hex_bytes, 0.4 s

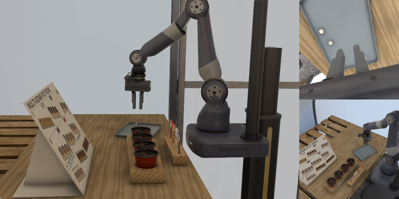R -50 329 1640, 0 100 -1, -98 0 22, 20. Base. Camera 447, 0 18 98, 100 -2 0

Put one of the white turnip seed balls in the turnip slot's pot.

498931A957FD7F3A00D08800800800
